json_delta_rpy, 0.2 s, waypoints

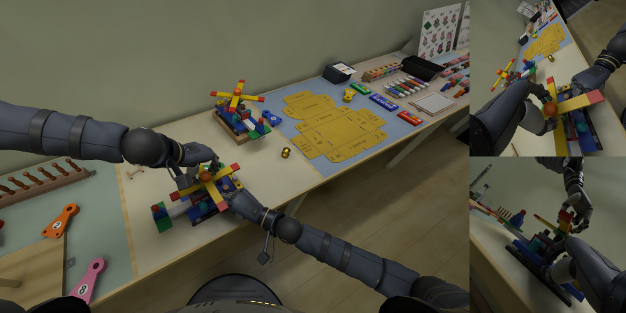R 392 42 32, 39 66 -64, 32 56 77, 6, tips 16 39 123, 23 60 125, 6 61 125, -10 41 62, -21 40 56. L 424 87 159, 1 -1 -100, -69 73 -1, 38, tips 15 -20 124, 24 -73 125, 6 -74 125, -10 -40 66, -22 -39 60. Base. Head 0 51. Camera 124 1 623, 62 0 -78, 0 -100 0

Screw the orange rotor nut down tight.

{"right": {"position": {"x": 0.7, "y": 0.0, "z": -7.8}, "rotation": {"roll": -0.5, "pitch": 0.7, "yaw": -0.1}, "grip": 0.00, "thumb": {"thumb_x": -0.1, "thumb_y": 1.8, "thumb_z": -1.1}, "index": {"index_x": 0.2, "index_y": -2.1, "index_z": -0.6}, "middle": {"middle_x": -0.2, "middle_y": -4.9, "middle_z": -0.9}, "ring": {"ring_x": 0.0, "ring_y": 0.0, "ring_z": -1.0}, "little": {"little_x": 0.7, "little_y": -1.0, "little_z": 1.3}}, "left": {"position": {"x": 1.8, "y": -0.7, "z": -0.4}, "rotation": {"roll": -0.1, "pitch": 0.2, "yaw": 44.7}, "grip": 0.39, "thumb": {"thumb_x": 0.1, "thumb_y": -0.2, "thumb_z": 0.0}, "index": {"index_x": 0.0, "index_y": 0.7, "index_z": 0.0}, "middle": {"middle_x": 0.0, "middle_y": 0.9, "middle_z": 0.0}, "little": {"little_x": 0.2, "little_y": 0.0, "little_z": 0.1}}, "head": {"pan": -0.1, "tilt": -0.2}}
